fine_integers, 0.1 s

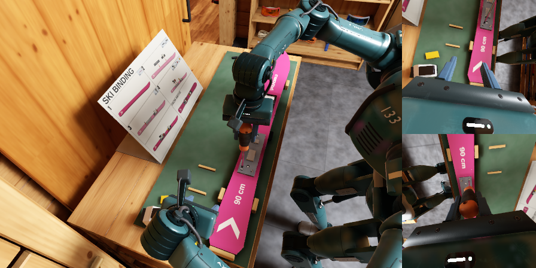R 413 117 218, -1 1 -100, 99 14 -1, 33. L 463 316 168, -2 -62 -79, -100 4 0, 56. Base. Camera 338 536 745, 28 -57 -77, -93 -36 -7
41349,11728,21849,-20537,-23578,-67,3301,46251,31619,16775,18003,-18669,6193,5595,0,0,0

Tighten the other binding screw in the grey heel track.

41308,11773,22066,-14344,-27767,-145,0,46239,31618,16766,18001,-18673,6199,5595,-13,-18,-1
